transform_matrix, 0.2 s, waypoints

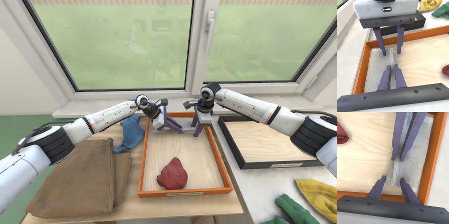R 583 -142 26, 10 8 -99, 99 5 11, 54. L 582 -57 36, 7 -69 -72, -100 -4 -6, 14. Base. Head 0 41. Camera 153 0 530, 75 0 -66, 0 -100 0
right matrix: -0.053 0.993 0.103 0.583 0.996 0.045 0.077 -0.142 0.071 0.106 -0.992 0.026; gripper: 0.054
left matrix: -0.009 -0.997 0.071 0.582 -0.726 -0.042 -0.686 -0.057 0.687 -0.057 -0.724 0.036; gripper: 0.014
base: 0.000 0.000 0.000
head: 0.001 0.720

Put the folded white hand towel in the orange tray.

right matrix: -0.051 0.994 0.100 0.583 0.996 0.044 0.074 -0.143 0.069 0.103 -0.992 0.025
left matrix: -0.001 -0.998 0.064 0.581 -0.747 -0.042 -0.663 -0.037 0.665 -0.049 -0.746 0.032
